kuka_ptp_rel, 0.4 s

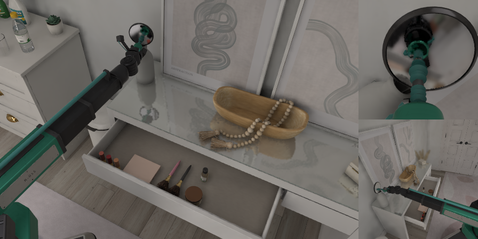R joints 49 91 145 145 87 -21 40, 727 -669 389, 88 -47 0, -28 -53 80, 0. Torso joints 468. Camera -513 -461 1261, 63 -20 -75, -30 -95 0

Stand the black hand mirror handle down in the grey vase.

PTP_REL {A1 -0.04, A2 -0.09, A3 0.3, A4 0.3, A5 0.67, A6 0.06, A7 -0.76}
GRIP(40.0)
